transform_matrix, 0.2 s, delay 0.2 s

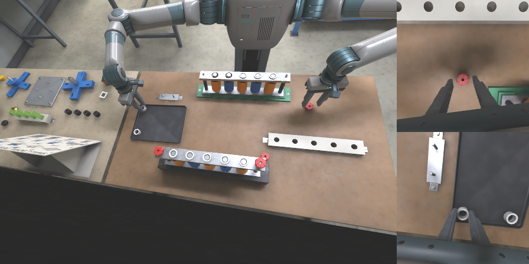R 538 -551 37, 0 0 -100, 100 1 0, 30. L 457 273 44, 0 0 -100, 16 -99 0, 52. Base. Camera 964 -33 844, -36 -21 -91, -17 97 -16
right matrix: -0.006 1.000 0.002 0.538 1.000 0.006 0.001 -0.551 0.001 0.002 -1.000 0.037; gripper: 0.030
left matrix: 0.987 0.160 0.003 0.457 0.160 -0.987 0.005 0.273 0.004 -0.004 -1.000 0.044; gripper: 0.052
base: 0.000 0.000 0.000

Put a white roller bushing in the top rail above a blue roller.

right matrix: -0.013 1.000 -0.018 0.526 1.000 0.013 0.002 -0.497 0.002 -0.018 -1.000 0.083; gripper: 0.000
left matrix: 0.987 0.160 0.003 0.457 0.160 -0.987 0.004 0.273 0.004 -0.003 -1.000 0.044
